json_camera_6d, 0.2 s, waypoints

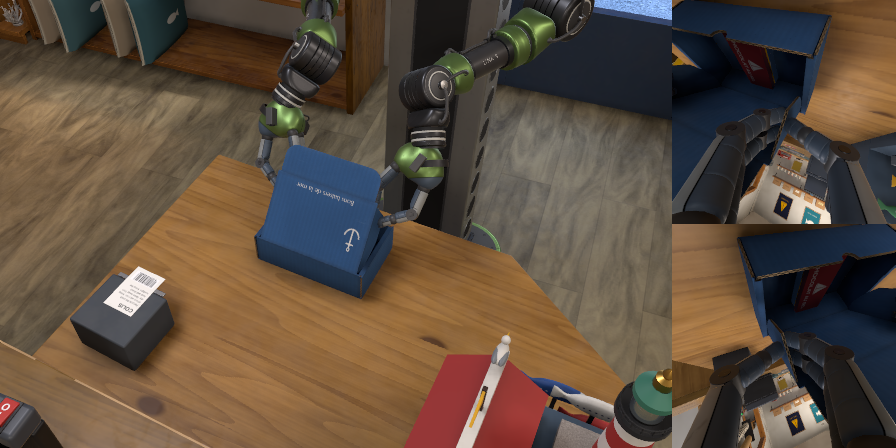R -100 -76 1285, 0 100 -3, 90 -2 -43, 0, tips 0 -7 144, 12 6 146, -12 9 147. L 77 -12 1222, -59 78 19, 76 62 -17, 0, tips 0 9 144, 12 -5 146, -12 -8 147. Base. Camera 1014, -2 -68 -73
{"right": {"position": [-0.100, -0.076, 1.285], "rotation": [0.428, 0.029, 0.903, 0.904, -0.019, -0.428], "gripper": 0.000, "thumb": [0.000, -0.007, 0.144], "index": [0.012, 0.006, 0.146], "middle": [-0.012, 0.009, 0.147]}, "left": {"position": [0.077, -0.012, 1.222], "rotation": [0.252, -0.040, 0.967, 0.765, 0.621, -0.174], "gripper": 0.000, "thumb": [0.000, 0.009, 0.144], "index": [0.012, -0.005, 0.146], "middle": [-0.012, -0.008, 0.147]}, "base": [0.000, 0.000, 0.000]}

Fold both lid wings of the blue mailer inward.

{"right": {"position": [-0.099, -0.075, 1.291], "rotation": [0.388, 0.066, 0.919, 0.922, -0.027, -0.387], "gripper": 0.000, "thumb": [0.000, 0.005, 0.138], "index": [0.012, -0.004, 0.141], "middle": [-0.012, -0.005, 0.140]}, "left": {"position": [0.078, -0.011, 1.227], "rotation": [0.260, 0.021, 0.966, 0.747, 0.629, -0.215], "gripper": 0.000, "thumb": [0.000, -0.005, 0.138], "index": [0.012, 0.005, 0.141], "middle": [-0.012, 0.006, 0.139]}, "base": [0.000, 0.000, 0.000]}
